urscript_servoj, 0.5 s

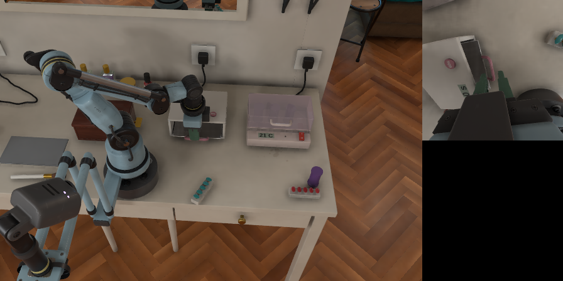R joints -28 -22 128 7 86 28, 179 127 825, 0 14 -99, 0 -99 -14, 26. Camera 277 -669 1736, -4 64 -77, 100 7 0
servoj([-0.4967, -0.3835, 2.2372, 0.1231, 1.5033, 0.4916])
rq_move(185)

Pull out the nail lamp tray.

servoj([-0.5215, -0.1289, 2.5592, 0.1215, 1.5000, 0.5167])
